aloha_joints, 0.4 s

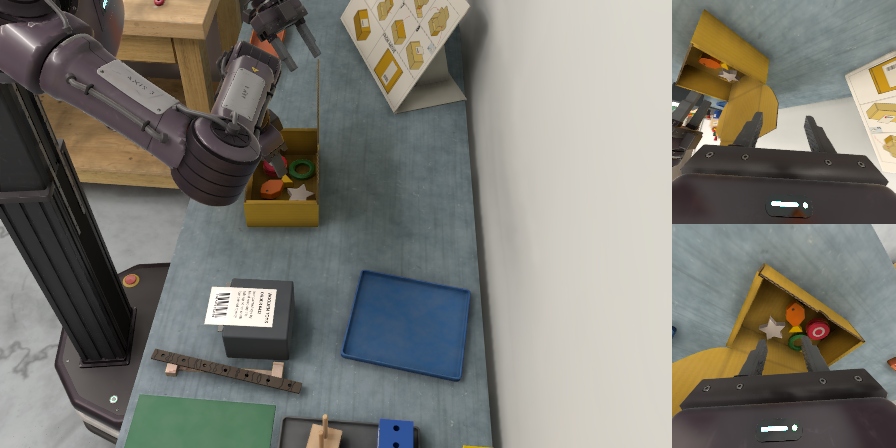R joints 66 32 -100 113 -62 -38 128, 373 -34 117, 23 15 -96, -55 83 0, 49. L joints 77 82 -118 119 -8 0 63, 448 208 185, 50 -57 -65, 75 66 0, 60. Torso joints 880. Base. Camera 405 -955 1020, 7 64 -77, 100 -8 2
[1.340, 1.428, -2.054, 2.075, -0.133, -0.005, 1.101, 0.54, 1.151, 0.560, -1.738, 1.970, -1.087, -0.669, 2.233, 0.44, 0.880, 0.000, 0.000, 0.000]

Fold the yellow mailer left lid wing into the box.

[1.373, 1.391, -2.026, 2.020, -0.203, 0.099, 1.080, 0.54, 1.137, 1.023, -1.868, 2.221, -0.465, -0.709, 1.600, 0.44, 0.880, 0.000, 0.000, 0.000]
